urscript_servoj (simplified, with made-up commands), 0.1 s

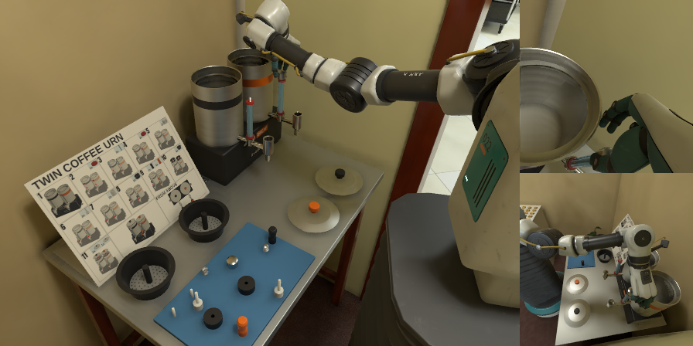R joints 49 42 49 -9 -93 70, 436 -702 309, 0 1 -100, -23 -97 -1, 37, tips 15 18 125, 24 70 125, 6 70 125, -10 40 66, -21 39 60. Torso joints 450. Base. Camera 281 431 833, 14 -76 -64, -98 -19 1
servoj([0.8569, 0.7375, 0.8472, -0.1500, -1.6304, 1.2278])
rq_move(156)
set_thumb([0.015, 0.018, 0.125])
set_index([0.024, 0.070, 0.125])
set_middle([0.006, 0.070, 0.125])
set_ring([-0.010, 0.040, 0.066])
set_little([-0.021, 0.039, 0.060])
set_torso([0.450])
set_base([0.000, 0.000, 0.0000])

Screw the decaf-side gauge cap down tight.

servoj([0.8148, 0.7852, 0.8735, -0.0996, -1.6228, 1.2225])
rq_move(176)
set_thumb([0.015, 0.025, 0.125])
set_base([0.000, 0.000, -0.0003])
